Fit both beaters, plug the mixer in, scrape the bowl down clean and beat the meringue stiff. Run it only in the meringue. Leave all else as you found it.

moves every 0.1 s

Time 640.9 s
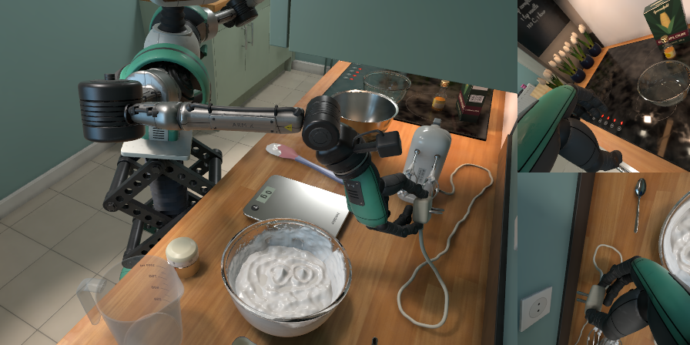C537 R563604360589534531485586451023t523526623i522574626m505553619r490543556l478542551e443574384 L558596571516599506407517467060t515491624i521416626m504416626r488415622l473413609e487599621

R499501483523514498500
R499504483523514499500t496544478m501504503
R499506483523514499500
R499510483523514498500
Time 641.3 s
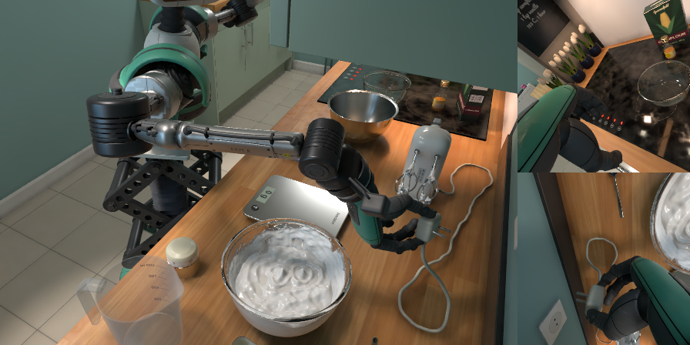C537 R562606352595522521481597487023t521526623i523574627m505554620r490543556l478542551e446579383 L558596571516599506407517467060t515491624i521416626m504416626r488415622l473413609e487599621

R499511484522514498500t496543478i497460483
R499511487519511499500
R499509490514509499500t495543478i496460483m501504504
R500505494508505500500
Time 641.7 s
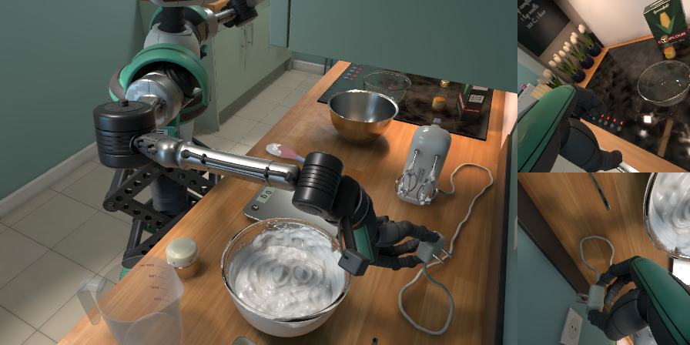C537 R562610346598515511483597515023t517526623i526574627m505555621r490543556l478542551e447583382 L558596571516599506407517467060t515491624i521416626m504416626r488415622l473413609e487599621

Rt495537483i495463485m501506504r500500499
Rt497529489i493467488m501506504
Rt502527490i492467487m502504502
Rt505526491m502501501
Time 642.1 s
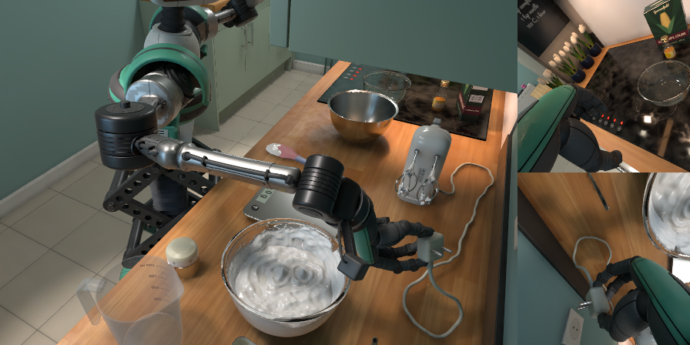C537 R562610346598516511483597516022t503529622i531569626m506562625r490543555l478542551e448584381 L558596571516599506407517467060t515491624i521416626m504416626r488415622l473413609e487599621

Rt511526491i490470488m501496499 B500500501
Rt515527491 B497497509
Rt516528490 B492490524
B486482542
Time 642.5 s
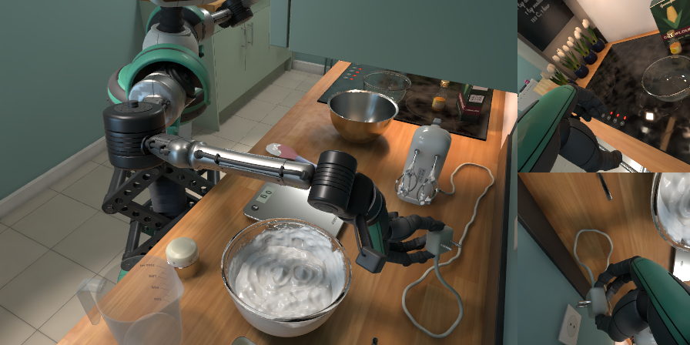C537 R569610350597516516482597515025t508526623i527570626m506561625r490543555l478542551e451584380 L553597575515599506409517463060t515491624i521416626m504416626r488415622l473413609e482599620

Rt513531489m501498499 B481476555
B479474561
B479474561
B482477555
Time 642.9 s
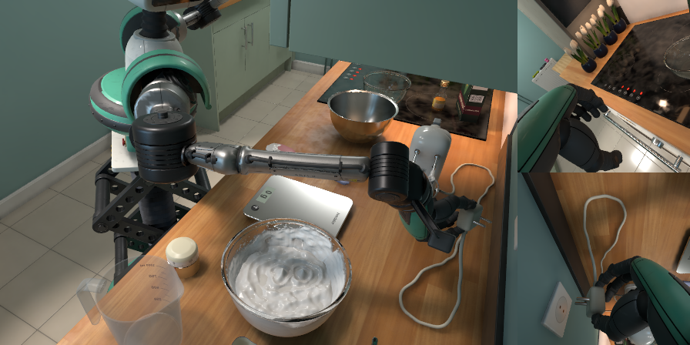C537 R586610364593516533479597512026t512525624i526571626m506560624r490543555l478542551e465584374 L530596582515598509417517447060t515491624i521416626m504416626r488415622l473413609e454599616

Rt509532488m501500500 B486482543
Rt510537485i494467487m501497499 B492489526
Rt511543479i493464484m500494497
Rt509545478i496463484m500493497
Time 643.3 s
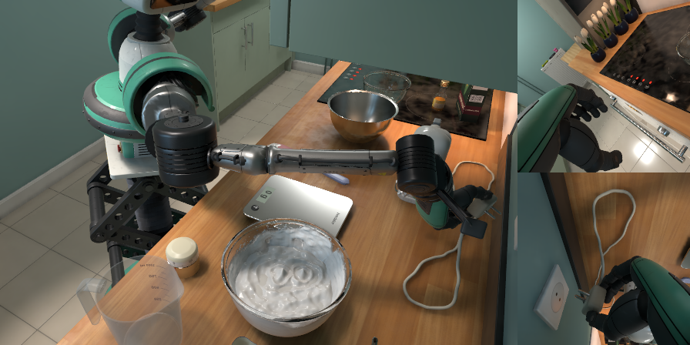C537 R593610370591516539479597511026t521524624i521572626m506558623r490543555l478542551e473584371 L523596584514598510421517442060t515491624i521416626m504416626r488415622l473413609e440599611

Rt502546477i501463485m501496498
Ri497462484m500499500
Rt502545477i497461483
hold
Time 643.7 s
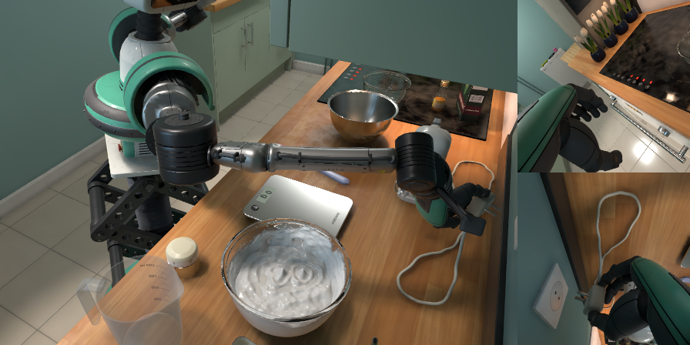C537 R593610371591516539479597510025t517526623i523573626m506558623r490543555l478542551e473584372 L523596585514599510420517442060t515491624i521416626m504416626r488415622l473413609e441599612

hold
Rt505543478m500497498
hold
hold
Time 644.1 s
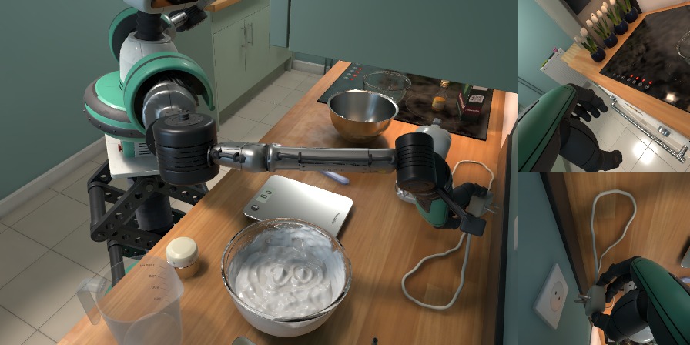C537 R593610371591516539479597510024t513526623i525573626m506559623r490543555l478542551e473584372 L523596585514599510420517442060t515491624i521416626m504416626r488415622l473413609e441599612

hold
hold
R497503497494498500500
R494506494487495499500t509542479m501495498
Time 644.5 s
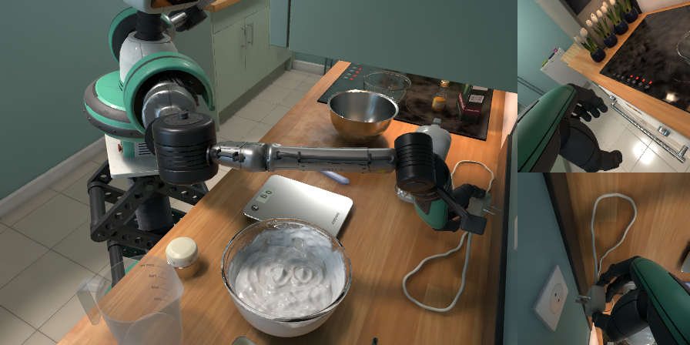C537 R592611370590518540478598504024t513527623i525573626m505559623r490543555l478542551e473583372 L523596585514599510420517442060t515491624i521416626m504416626r488415622l473413609e441599612

R490508491481493499500
R487509490477492499500
R485509493475492500500
R484508497475491501500
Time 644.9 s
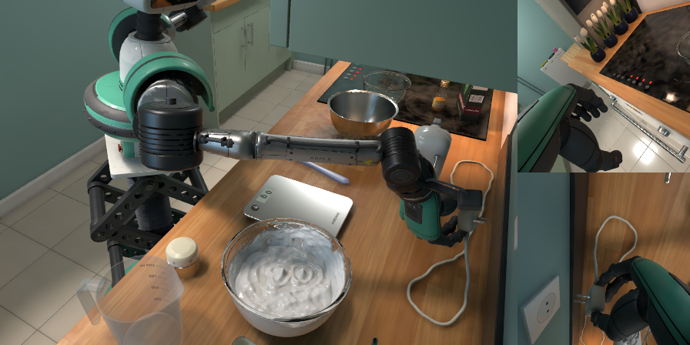C537 R586616367585532542481593468025t514526623i525573626m506559623r490543555l478542551e468578372 L523596585514599510420517442060t515491624i521416626m504416626r488415622l473413609e441599612

R482506500475490503500
R480505503475490504500
R479505507476490505500
R478505510477490506500
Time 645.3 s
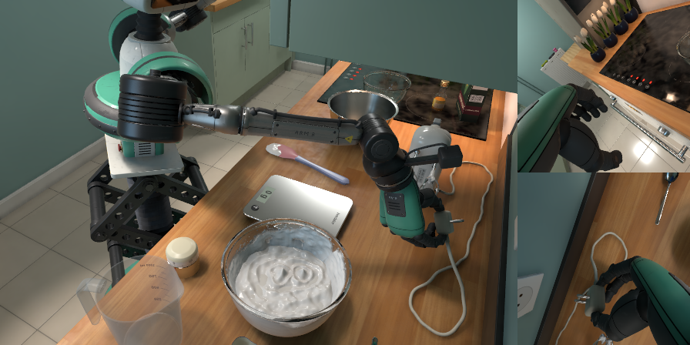C537 R578619369576553539483573434025t514526623i525573626m506559623r490543555l478542551e462568375 L523596585514599510420517442060t515491624i521416626m504416626r488415622l473413609e441599612

R478506512477490508500t509543479m500496499
R479507514477489509500t509540481i494462484m500497500
R481509516478489510500t509541480i494461483
R481511518478490511500t507535486i494465486m500501501
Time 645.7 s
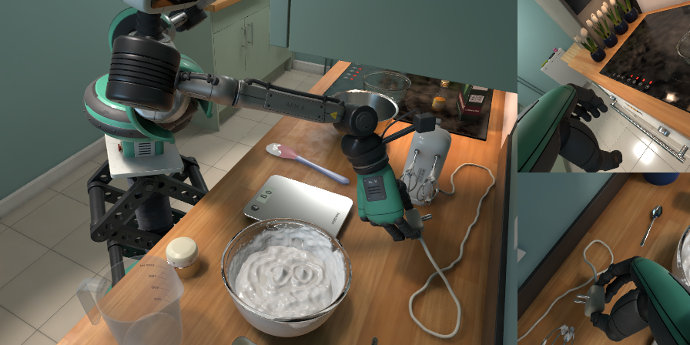C537 R568624375561574528487544411024t515526623i526573626m506558624r490543555l478542551e459558380 L523596585514599510421517442060t515491624i521416626m504416626r488415622l473413609e441599612

R482514520479490512500t507535485e507486511
R485516520480490513500t509539482i492463484m500499499e512493507
R488519520480490514500t515542479m499486490
R490523521481491515500i486463483m499487491
